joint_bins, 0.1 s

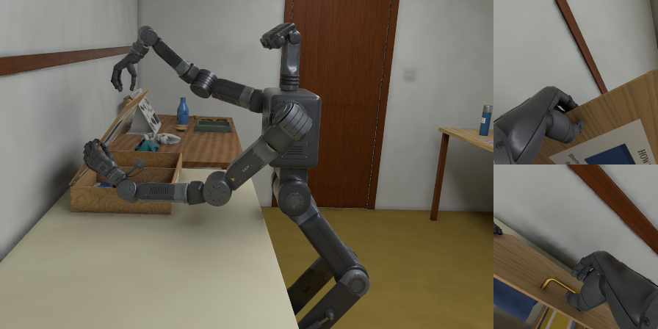R joints 101 30 -55 59 61 -100 20, 612 -271 1243, -11 0 -99, 99 0 -11, 30, tips 15 24 124, 21 69 125, 4 69 125, -13 70 122, -28 72 109. L joints 41 -10 -2 47 143 -45 -62, 660 -5 1069, 26 -89 37, -78 -42 -46, 8, tips 15 -36 122, 21 -58 124, 4 -61 124, -13 -59 122, -27 -64 109. Torso joints 326. Base. Camera 274 1748 1447, -8 -97 -24, -100 7 5

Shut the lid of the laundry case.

127 128 128 129 128 128 128 80 128 128 128 128 128 128 128 128 128 128 128 128 128 128 128 128 128 128 128 128 128 128 0 128 128 128 128 128 128 128 128 128 128 128 128 128 128 128 128 128 128 128
